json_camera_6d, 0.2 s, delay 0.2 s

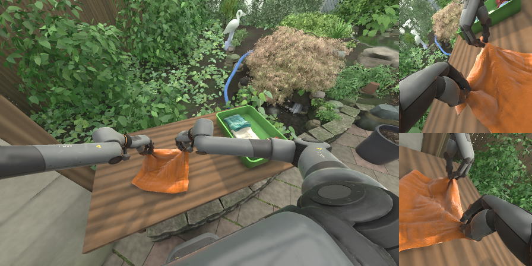R -79 84 691, 0 68 73, -82 -42 39, 1, tips 19 42 122, 25 60 124, 6 59 124, -13 54 121. L -260 100 673, 0 68 74, -61 59 -54, 0, tips 17 -48 120, 24 -55 124, 6 -60 124, -13 -53 121. Base. Camera 680, 0 -68 -73
{"right": {"position": [-0.079, 0.084, 0.691], "rotation": [-0.568, 0.599, -0.565, -0.823, -0.416, 0.387], "gripper": 0.001, "thumb": [0.019, 0.042, 0.122], "index": [0.025, 0.060, 0.124], "middle": [0.006, 0.059, 0.124], "ring": [-0.013, 0.054, 0.121]}, "left": {"position": [-0.260, 0.100, 0.673], "rotation": [0.794, 0.446, -0.412, -0.607, 0.586, -0.537], "gripper": 0.000, "thumb": [0.017, -0.048, 0.120], "index": [0.024, -0.055, 0.124], "middle": [0.006, -0.060, 0.124], "ring": [-0.013, -0.053, 0.121]}, "base": [0.000, 0.000, 0.000]}

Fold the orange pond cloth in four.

{"right": {"position": [-0.080, 0.053, 0.666], "rotation": [-0.524, 0.624, -0.580, -0.852, -0.380, 0.360], "gripper": 0.000, "thumb": [0.020, 0.061, 0.113], "index": [0.024, 0.046, 0.119], "middle": [0.006, 0.053, 0.121], "ring": [-0.013, 0.055, 0.121]}, "left": {"position": [-0.260, 0.080, 0.639], "rotation": [0.851, 0.387, -0.356, -0.526, 0.627, -0.574], "gripper": 0.000, "thumb": [0.019, -0.061, 0.114], "index": [0.023, -0.045, 0.119], "middle": [0.006, -0.052, 0.121], "ring": [-0.013, -0.053, 0.121]}, "base": [0.000, 0.000, 0.000]}
